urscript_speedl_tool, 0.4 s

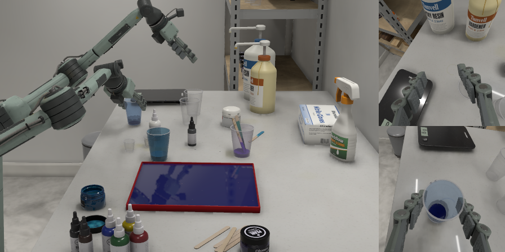R -192 504 1692, 21 64 74, 96 0 -28, 57. L -12 371 1859, 55 74 38, 54 3 -84, 60. Camera 573, 0 32 95, 100 1 0

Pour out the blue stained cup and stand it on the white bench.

speedl(in_tool([-0.006, -0.001, 0.006, 0.00, 0.00, 0.00]), a=5) # right
rq_move(134) # right
speedl(in_tool([0.000, 0.000, 0.000, 0.00, 0.00, 0.00]), a=5) # left
rq_move(124) # left
